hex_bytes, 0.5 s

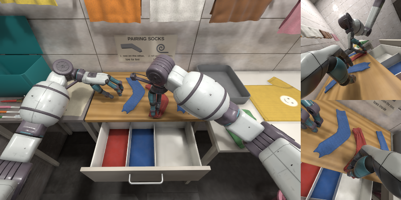R 15 531 403, -10 89 -44, 18 45 87, 0, tips 21 48 155, 30 66 156, 5 63 156. L -187 507 499, 50 86 0, -86 50 0, 36, tips 21 -30 154, 30 -86 155, 6 -86 155. Base. Head 0 48. Camera 1408, 0 74 67, 100 0 0

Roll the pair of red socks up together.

80386B7D0AF77FA7FDFFF800800800800800800800800800800800800800800800B17800800800800800800800800800800800800800800
